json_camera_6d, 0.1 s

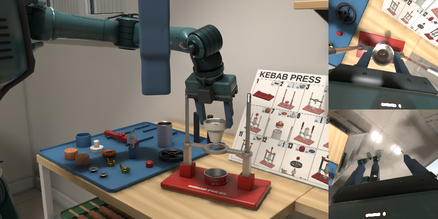R -8 -37 327, 2 97 24, 3 24 -97, 110. L 128 27 904, 19 83 52, 87 10 -49, 58. Base. Camera 425, -2 -97 -24
{"right": {"position": [-0.008, -0.037, 0.327], "rotation": [0.999, -0.029, 0.024, 0.030, 0.237, -0.971], "gripper": 0.110}, "left": {"position": [0.128, 0.027, 0.904], "rotation": [0.459, -0.541, 0.704, 0.867, 0.102, -0.487], "gripper": 0.058}, "base": [0.000, 0.000, 0.000]}

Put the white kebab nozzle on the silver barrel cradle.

{"right": {"position": [-0.008, -0.037, 0.327], "rotation": [0.999, -0.028, 0.024, 0.030, 0.237, -0.971], "gripper": 0.110}, "left": {"position": [0.128, 0.031, 0.906], "rotation": [0.459, -0.542, 0.704, 0.867, 0.101, -0.487], "gripper": 0.049}, "base": [0.000, 0.000, 0.000]}
